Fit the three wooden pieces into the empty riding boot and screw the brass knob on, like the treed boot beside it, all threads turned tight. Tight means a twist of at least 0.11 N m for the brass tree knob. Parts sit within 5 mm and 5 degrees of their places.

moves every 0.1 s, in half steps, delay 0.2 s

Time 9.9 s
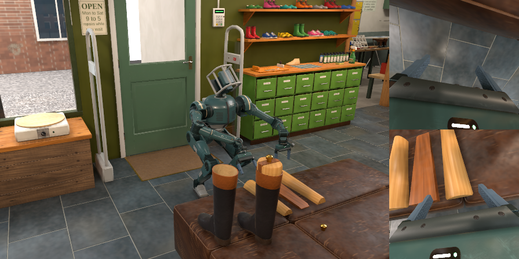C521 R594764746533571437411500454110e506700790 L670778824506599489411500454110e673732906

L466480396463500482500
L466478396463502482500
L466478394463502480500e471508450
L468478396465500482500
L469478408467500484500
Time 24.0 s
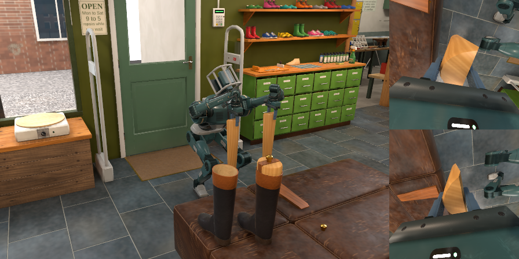C521 R567692780500600502453499588043e503669795 L640690818498600502455498589057e664664880

R401510522502500502500e396482536 L541512592504498502500e535508592
R413510519e412488537 L535512580e530520576
R431508514e432496530 L529508562e521520559
R453504509e455504519 L520504541
R476500505e477506509 L511500523
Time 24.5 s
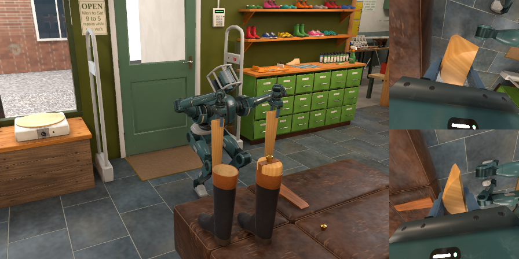C521 R542695786499600503454497589043e476664803 L651695842497600503454496589057e675663906

R490498501e492502504 L503496510
hold
L500494500
hold
hold
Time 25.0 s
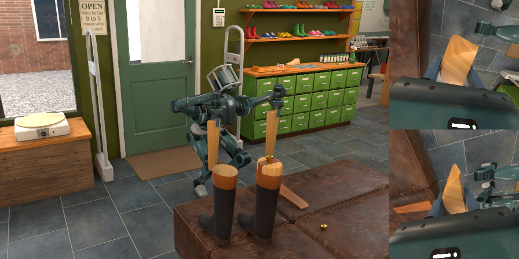C521 R537696787498600503454497589043e469665806 L653695847498600503454496589057e677666912

hold
R500494502
R500490502 L500488502
R500482500e502484500 L500480502e498484498
R500476500e500476500 L498474500e498474498
R500470500e500470500 L498470500e500470498
R498466502e500468500 L500464500e500466498
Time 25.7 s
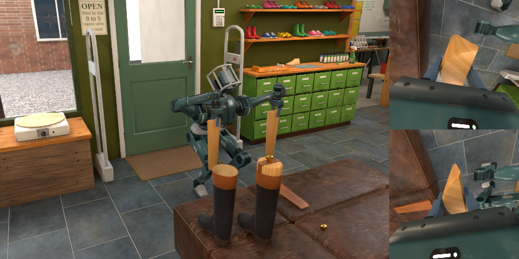C521 R537694787498600503454497589043e469663806 L653694847498600503454496589057e677665912

R500458502e500462500 L500456502e498460498
R500452502e502458500 L498452502e498456498
R500446500e502454500 L500446502e498454496
R498442500e502450502 L500440500e496450496
R500446500e502454502 L500444500e496452496
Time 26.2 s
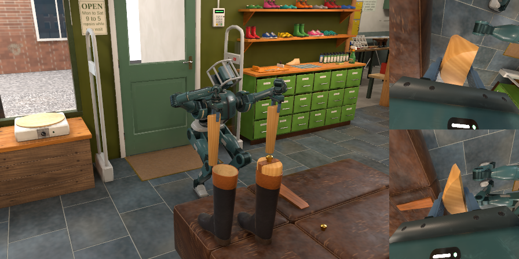C521 R537685787498600503454497589043e469654806 L653685847498600503454496589057e677655912

R500456502e500460500 L498456502e498458498
R500458502e500460500 L500456502e500458498
R498456500e500458500 L500454500e500456498
R498454500e500456500 L500452500e498454498
R500454500e500456500 L498454500e498456498
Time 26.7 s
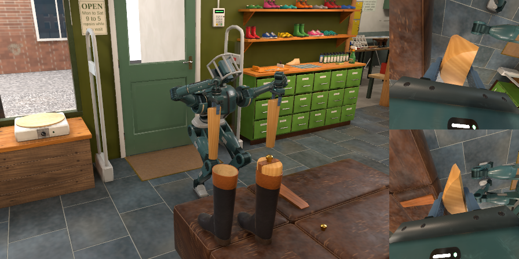C521 R537672787498600503454497589043e470642806 L653672847498600503454496589057e676643912

R500452502e502456500 L498452502e498456498
R500454502e500458500 L500454502e498458498
R500456502e500458500 L500456502e500458498
R500454500e500456500 L500452502e498456498
R498454500e500458500 L498452500e498456498
